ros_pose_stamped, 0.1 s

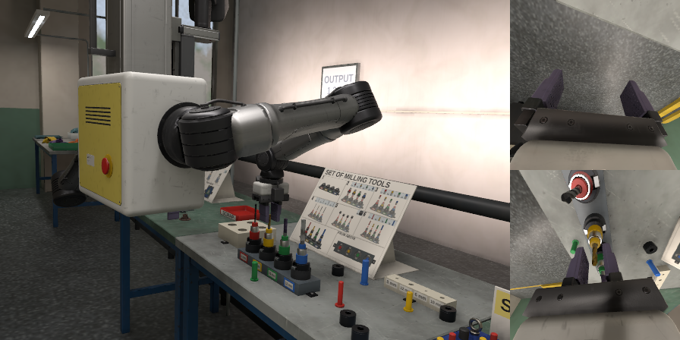R 416 22 158, 0 0 -100, 99 -17 0, 26. L 256 369 118, 0 0 -100, 0 -100 0, 94. Base. Camera -395 -918 458, 62 78 -13, 78 -62 4
right_pose: {position: {x: 0.4156, y: 0.0216, z: 0.1578}, orientation: {x: 0.764, y: 0.645, z: -0.001, w: 0.000}}
right_gripper: {position: 0.0257}
left_pose: {position: {x: 0.2564, y: 0.3687, z: 0.1180}, orientation: {x: 1.000, y: 0.000, z: 0.000, w: 0.000}}
left_gripper: {position: 0.0940}
base: {forward: 0.0000, left: 0.0000, turn_left: 0.000}

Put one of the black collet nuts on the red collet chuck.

right_pose: {position: {x: 0.4160, y: 0.0203, z: 0.1848}, orientation: {x: 0.764, y: 0.645, z: -0.002, w: 0.001}}
right_gripper: {position: 0.0577}
left_pose: {position: {x: 0.2566, y: 0.3686, z: 0.1180}, orientation: {x: 1.000, y: 0.000, z: 0.000, w: 0.000}}
base: {forward: 0.0001, left: 0.0001, turn_left: 0.000}
